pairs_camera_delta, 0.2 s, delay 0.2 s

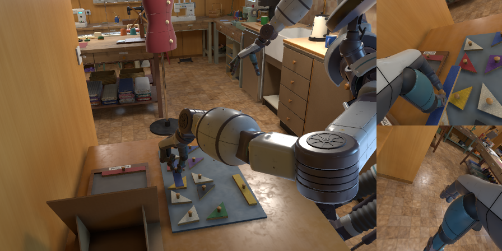R 328 -303 1766, 4 90 44, -97 -7 24, 119, tips 21 -14 152, 30 130 154, 6 130 155. L -49 155 1136, 6 90 44, 82 21 -53, 3, tips 22 -40 153, 25 -72 155, 8 -55 89. Base. Camera 738, -4 -90 -44

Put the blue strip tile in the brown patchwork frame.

R: position x=+0 y=+0 z=+0 rotation rx=-0.1 ry=+0.0 rz=+0.0 thumb thumb_x=+0 thumb_y=+0 thumb_z=+0 index index_x=+0 index_y=+0 index_z=+0 | L: position x=-106 y=+2 z=+21 rotation rx=+0.4 ry=-0.8 rz=+0.5 grip=-3 thumb thumb_x=+0 thumb_y=-2 thumb_z=-1 index index_x=+0 index_y=+3 index_z=-1 middle middle_x=+0 middle_y=+0 middle_z=+0 | base forward=+0 left=+0 turn_left=+0.0
